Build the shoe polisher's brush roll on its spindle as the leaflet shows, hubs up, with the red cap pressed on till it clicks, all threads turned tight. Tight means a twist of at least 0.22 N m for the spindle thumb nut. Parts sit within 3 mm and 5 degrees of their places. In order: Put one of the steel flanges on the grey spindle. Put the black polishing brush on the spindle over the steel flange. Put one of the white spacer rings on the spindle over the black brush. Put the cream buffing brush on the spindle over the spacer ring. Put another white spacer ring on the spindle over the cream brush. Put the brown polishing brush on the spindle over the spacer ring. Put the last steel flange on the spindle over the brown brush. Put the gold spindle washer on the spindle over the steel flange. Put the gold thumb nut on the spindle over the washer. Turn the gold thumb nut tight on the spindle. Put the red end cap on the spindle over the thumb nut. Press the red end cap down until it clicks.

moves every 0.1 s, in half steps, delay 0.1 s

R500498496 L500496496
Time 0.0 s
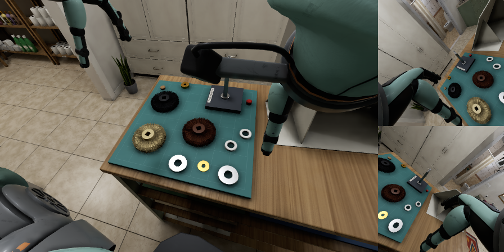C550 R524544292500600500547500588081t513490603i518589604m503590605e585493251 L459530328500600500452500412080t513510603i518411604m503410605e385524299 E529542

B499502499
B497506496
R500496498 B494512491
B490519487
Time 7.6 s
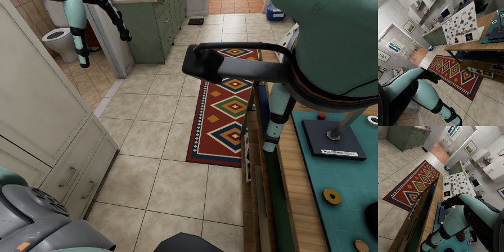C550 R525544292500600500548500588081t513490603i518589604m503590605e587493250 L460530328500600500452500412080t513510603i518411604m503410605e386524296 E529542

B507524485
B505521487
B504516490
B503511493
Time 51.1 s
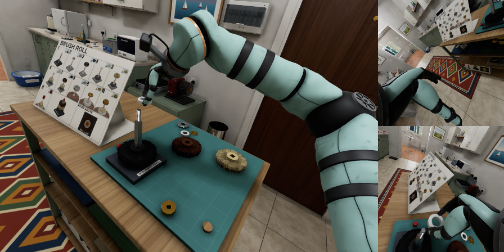C528 R475538356464593490472499596019t513514604i513555605m506538553e568517318 L405532226500600500553500415080t513510603i518411604m503410605e387534156 E467514

R495498482t501513498i501488497m500500499
Rt501509499i501492498
Rt501508499i501493498m500500501
R502498498
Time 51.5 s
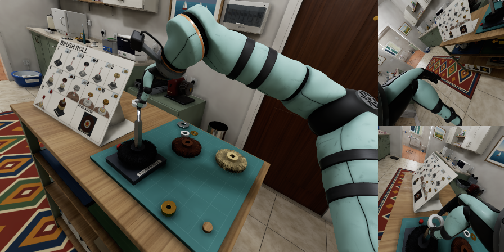C528 R474538351464593489471500596020t513514605i512555606m506538553e568516318 L405532226500600500553500415080t513510603i518411604m503410605e387534156 E467514

R502500498t500508499
R500508502m500500501
R500520504
R500532502
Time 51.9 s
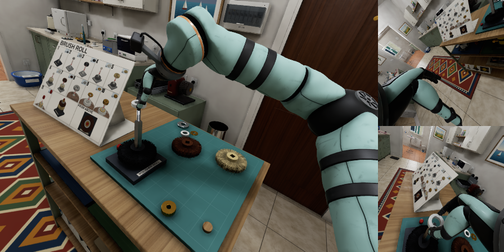C528 R474539351464593489471500596020t513514605i513556605m506538554e568517318 L405532226500600500553500415080t513510603i518411604m503410605e387534156 E467514

R502538500
R502536500
R502534498
R502532498
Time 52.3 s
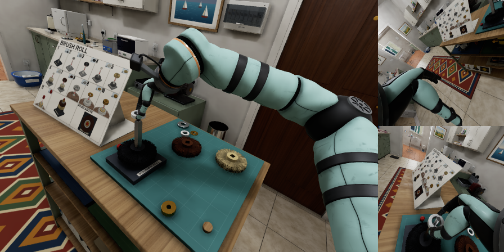C528 R473547352464593489471500596020t513514605i513556605m506538554e569520319 L405532226500600500553500415080t513510603i518411604m503410605e387534156 E467514

R502534498
R502548498e502512504
R502560500
R502562500
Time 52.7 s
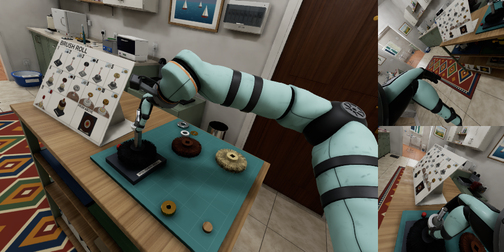C528 R473557352464593489471500596020t513514605i513556605m506538554e570523320 L405532225500600500553500415080t513510603i518411604m503410605e387534156 E467514

R502556498
R502540498
R502522498
R502508498
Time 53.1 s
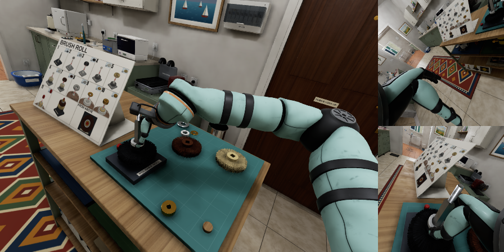C528 R474569352464593489471500596020t513514605i513556605m506538554e570527321 L405532225500600500553500415080t513510603i518411604m503410605e387534156 E467514

R502500498
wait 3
Rt500506499i500494499
Rt500502500i500498500
Rt500499500i500501500
Rt500499500
Rt500498500i500502500
Rt500498500i500502500
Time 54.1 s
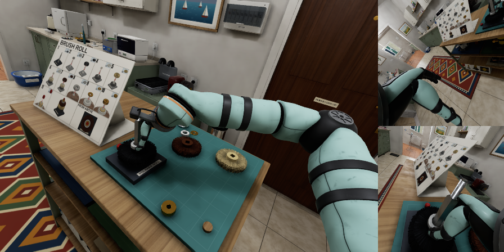C528 R474570352464593489471500596022t513513605i513557605m506538554e570528322 L405532225500600500553500415080t513510603i518411604m503410605e387534156 E467514

Rt500495500i500507500m500500501
Rt500494500i500511500m500499504
Rt500497500i500509500m500500505
Rt500501500m500500505
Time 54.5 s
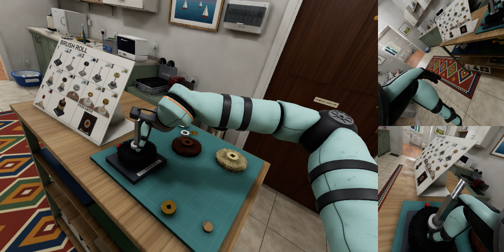C528 R474570352464593489471500596031t512508605i513566606m506537557e570528322 L405532225500600500553500415080t513510603i518411604m503410605e387534156 E467514

Rm500500504
R508486500
R518474501
R542478504m500500501
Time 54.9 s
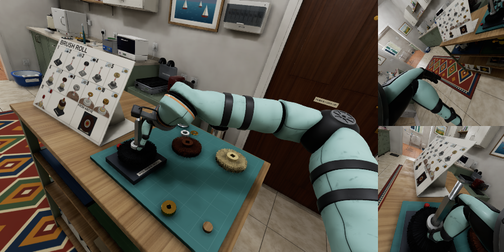C528 R475569352464593489471500596031t512509605i513569606m506537561e571527321 L405532225500600500553500415080t513510603i518411604m503410605e387534156 E467514

R568488507500502500500
R589496510
R601502514500502500500
R605508513500504500500
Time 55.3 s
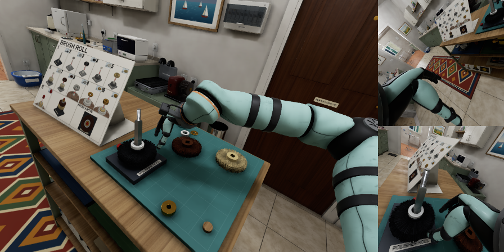C528 R490567355464593490472500596031t512509605i513569606m505537562e583527317 L405532225500600500553500415080t513510603i518411604m503410605e387534156 E467514

R605512513500506500500
R605512513500506500500
R605512513500506498500
R603510511498506498500
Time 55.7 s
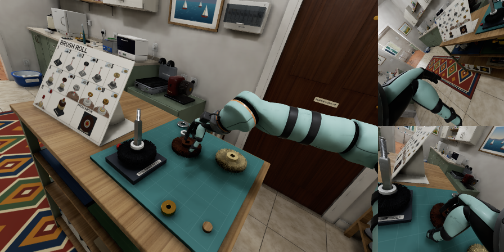C528 R513570359463593492477499597031t512509605i513569606m505537562e599528306 L405532225500600500553500415080t513510603i518411604m503410605e387534156 E467514

R603506511498508500500
R605504513500508500500
R605504513500508498500
R599502512500508498500
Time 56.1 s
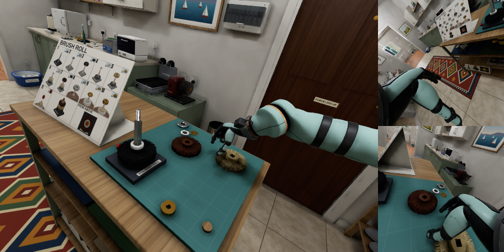C528 R535572363463593493482500598031t512509605i513569606m505537562e610528294 L405532226500600500553500415080t513510603i518411604m503410605e387534156 E467514

R587500512500508500500e521504467
R564500507500508500500
R542500504
R522500501
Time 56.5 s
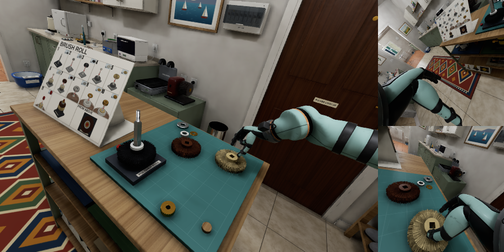C528 R552573367462592496488500599031t512509605i513569606m505537562e615529286 L405532226500600500553500415080t513510603i518411604m503410605e386534156 E467514

hold
hold
hold
R494508498t500499500i500502500
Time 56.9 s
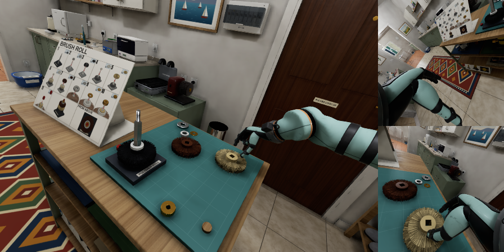C528 R553574367463593496488500599031t512509605i513569606m505537562e616529285 L405532226500600500553500415080t513510603i518411604m503410605e387534156 E467514

R490520498
R488526497
R488526497500502500500t500499500
R490520496
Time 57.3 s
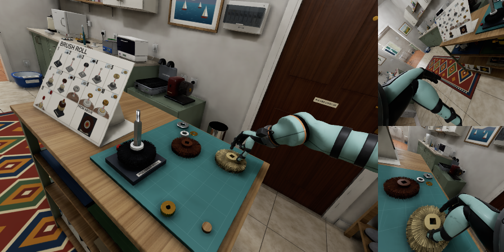C528 R551579367463593496488500599032t512509605i513570606m505537562e615529286 L405532226500600500553500415080t513510603i518411604m503410605e387534156 E467514

R494512496
R498504498
hold
hold
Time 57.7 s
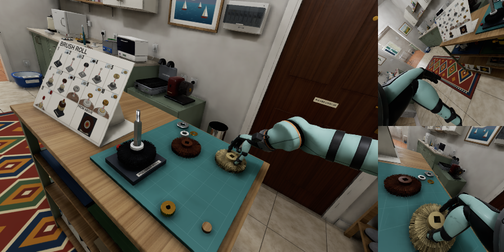C528 R550581367463593496489500599033t512509605i513570606m505537562e614529287 L405532226500600500553500415080t513510603i518411604m503410605e387534156 E467514

Rt500503500i500498500
Rt500505500i500496500
Ri500496500
Rt500504500i500495500
Rt500504500i500495500
Rt500504500i500495500
Rt500504500i500494500
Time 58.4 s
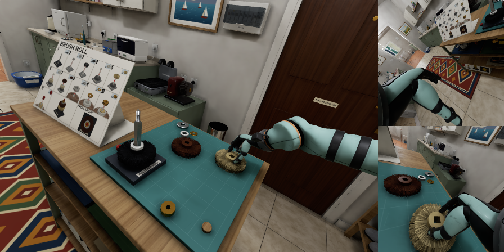C528 R550581367463593496489500599024t513514605i513564606m505537562e614529287 L405532226500600500553500415080t513510603i518411604m503410605e387534156 E467514

hold
Rt501510498i502488498m500500498
Rt501518496i502482495m500500497
R498496496t501519495i502481494
R492484496t501521495i502479494m500500497
R482472495500498500500i503480495
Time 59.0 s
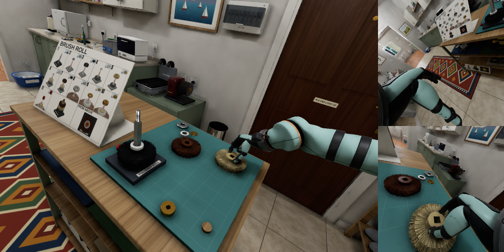C528 R550581367463593496489500599021t513516604i512562605m506537560e614529287 L405532226500600500553500415080t513510603i518411604m503410605e387534156 E467514

R460460492500496500500m500500497
R437452489500496500500
R425442487500494500500
R421432487500494500500t502521495m500500498
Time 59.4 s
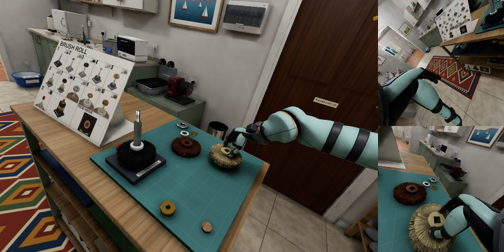C528 R541574365463593495487500599021t512516604i513562605m506537556e612528290 L405532226500600500553500415080t513510603i518411604m503410605e386534156 E467514

R423426489500492500500
R425424489502492502500
R428424491502492502500m500501498
R428424491500492500500
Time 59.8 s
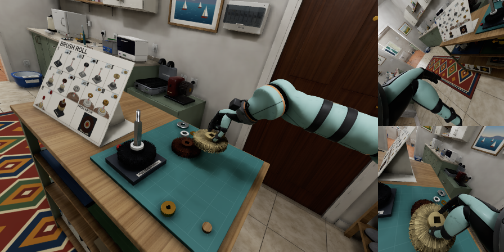C528 R525559362463593493481500598021t512516604i513562605m506537555e606527299 L405532226500600500553500415080t513510603i518411604m503410605e387534156 E467514

R426426491500492500500
R423430489500490502500
R417436486500490502500e436476541
R413442484502490500500
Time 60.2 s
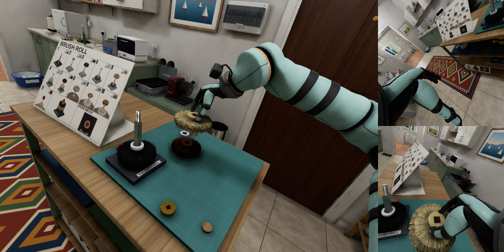C528 R508544360464593490475500597022t512516604i513562605m506538553e594525309 L405532226500600500553500415080t513510603i518411604m503410605e387534156 E467514

R409454482502490500500
R407466480500492500500
R411478478500492502500
R419490478502492502500
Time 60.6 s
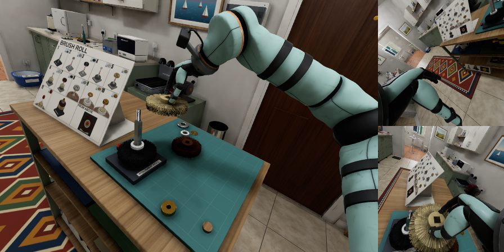C528 R488534355465593487468501595022t512516604i513562605m506538553e578519315 L405532226500600500553500415080t513510603i518411604m503410605e387534156 E467514

R441498483502494502500
R463502488500496502500
R484500493
Rt503521495
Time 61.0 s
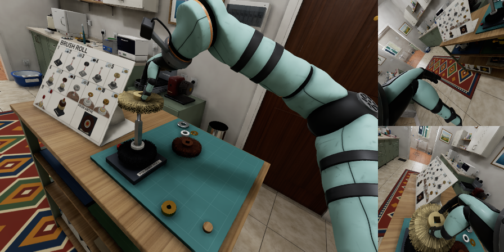C528 R475533351465593486463500593022t512516604i513562605m506538553e568517318 L405532225500600500553500415080t513510603i518411604m503410605e387534156 E467514

hold
hold
hold
hold
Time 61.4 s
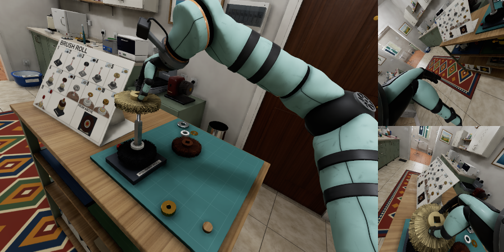C528 R474533351465593486463500593022t513516604i513562605m506538553e567517318 L405532225500600500553500415080t513510603i518411604m503410605e387534156 E467514

R504496500
hold
hold
hold
R502510498
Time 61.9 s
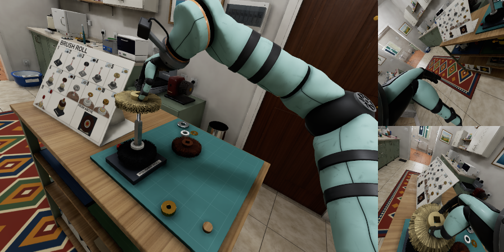C528 R474533351465593486463500593022t513516604i513562605m506538553e567517318 L405532225500600500553500415080t513510603i518411604m503410605e387534156 E467514

R502524500500502500500
R504534500
R502538498
R502534498
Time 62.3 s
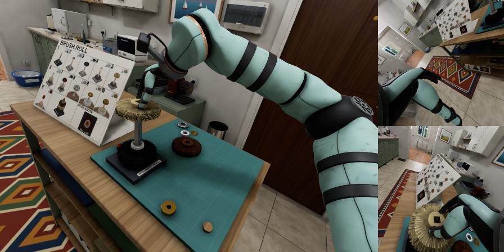C528 R474540351465593486464500593022t513516604i513562605m506538553e569519319 L405532225500600500553500415080t513510603i518411604m503410605e387534156 E467514

R502526498
R502524498
R502522498
R504536498
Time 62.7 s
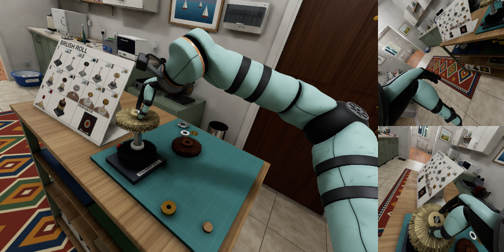C528 R474547351465593486464500593022t513516604i513562605m506538553e570522320 L405532225500600500553500415080t513510603i518411604m503410605e387534156 E467514

R502550500
R502558500
R502554498
R502540498
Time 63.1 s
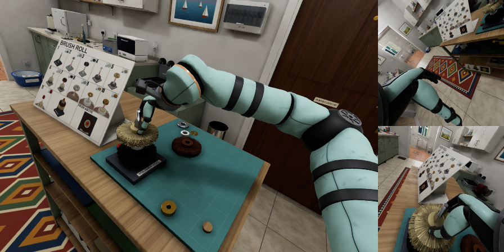C528 R474558351465593486464500593022t513516605i513561605m506538553e571526321 L405532225500600500553500415080t513510603i518411604m503410605e387534156 E467514

R502522498
R502508498
R502500498
hold
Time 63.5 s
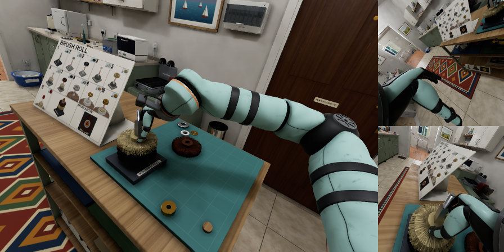C528 R474563351465593486464500593022t513516604i513562605m506538553e572529322 L405532225500600500553500415080t513510603i518411604m503410605e387534156 E467514

hold
Rt501516497i501485497
Rt500505499i500495499
Rt500499500i500501500
Rt500499500
Rt500498500i500502500
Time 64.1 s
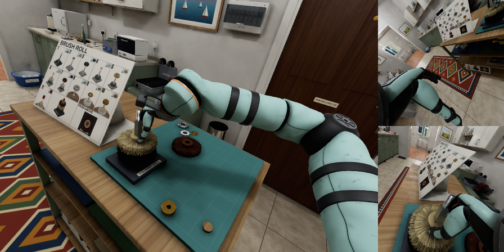C528 R474563351465593486464500593025t513514605i513563605m506538553e572529322 L405532226500600500553500415080t513510603i518411604m503410605e387534156 E467514

Rt500498500i500502500
Rt500495500i500506500m500500501
Rt500493500i501508500m500499504
Rt500495500i501508500m500498506
Ri500506500m500499506
R502496498i500501500m500500505
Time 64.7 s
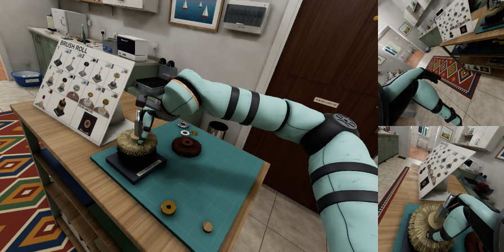C528 R474563351465593486464500593034t513508605i513571606m506537557e572529322 L405532226500600500553500415080t513510603i518411604m503410605e387534156 E467514

R504486500500502500500t499500500i499498500
R510476504500504500500t500502500i499500500m500500502
R522478509500512500500t500509500i500494500
R533484517500520500500t500501500i500499500
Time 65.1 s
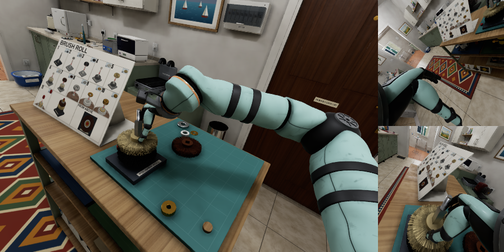C528 R475561352465593486465501594034t513508605i513572606m506537562e572528321 L405532225500600500553500415080t513510603i518411604m503410605e387534156 E467514

R543490528500526500500t500504500i501495500
R550494538502532500500t500496500i500501500
R550498546502534500500e508492494
R546504550500534500500
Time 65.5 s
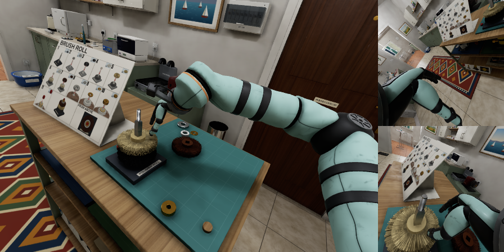C528 R483559359463593494484500599029t513511605i513568606m506536562e576527319 L405532226500600500553500415080t513510603i518411604m503410605e387534156 E467514

R542512554500534500500
R541520556502534498500
R539526556502534498500
R538528554500534500500
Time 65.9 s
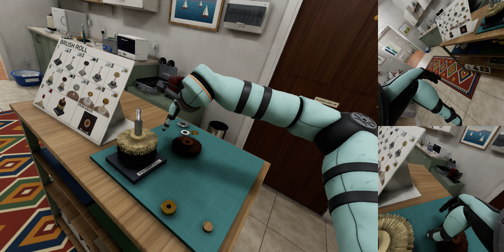C529 R492562371462593503510500600033t513508605i513570606m506536562e577527319 L405531225500600500553500415080t513510603i518411604m503410605e387533156 E467514

R540530552500534500500
R542530552502534498500
R544530552502534498500
R546530550502534500500
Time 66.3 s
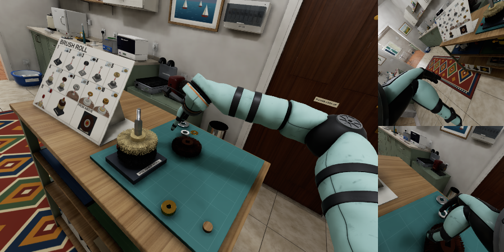C529 R500569384465593513535501594033t513508605i513570606m506536562e574529321 L405531225500600500553500415080t513510603i518411604m503410605e387533156 E467514

R544528546502532500500
R542524540502528500500
R533518529500522500500
R521510517500514500500
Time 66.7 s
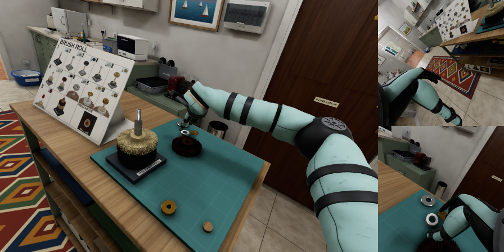C529 R510575395469593521556500583033t513508605i513570606m506536562e572532322 L406531225500600500553500415080t513510603i518411604m503410605e387533156 E467514

R510504508
R504500500502502498500
hold
hold
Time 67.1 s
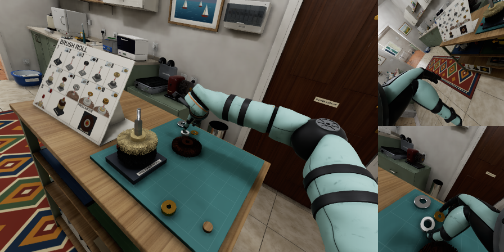C529 R513577398471593523561500579033t513508605i513570606m506536562e570533323 L406531225500600500553500415080t513510603i518411604m503410605e387533156 E467514

hold
hold
R500496498
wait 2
R496510502500498502500t500503500i500498500
R492522504500496502500
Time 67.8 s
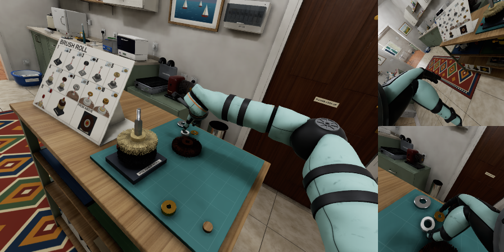C529 R512577398471593523561500579033t513508605i513570606m506536562e570533323 L406531225500600500553500415080t513510603i518411604m503410605e387533156 E467514

R492526504t500509499i500492499m500500499
R492526506t500501500i500499500m500500501
R494520504t500508499i501492499m500500499
R496512502t500498500i500501500m500500501
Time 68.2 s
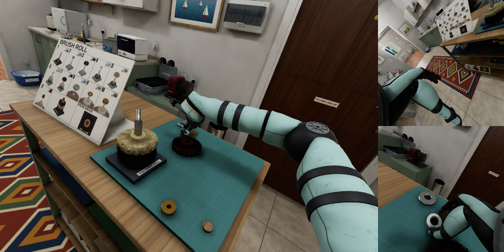C529 R510584400470593522560500580025t513513604i513566605m506536562e568536324 L406531225500600500553500415080t513510603i518411604m503410605e387533156 E467514

hold
hold
hold
Rt500503500i500497500
Rt500505500i500495500
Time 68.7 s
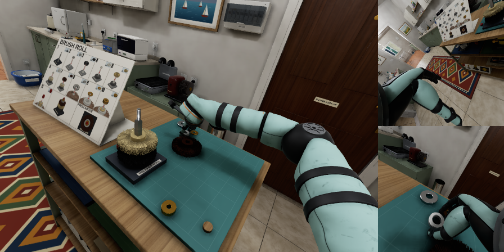C529 R510585400470593522560500580026t513512604i513566605m506536563e568537324 L406531225500600500553500415080t513510603i518411604m503410605e387533156 E467514

Rt500505500
Rt500504500i500495500
Rt500504500i500496500
Rt500501500i500499500
Rt500506499i501494499m500500499
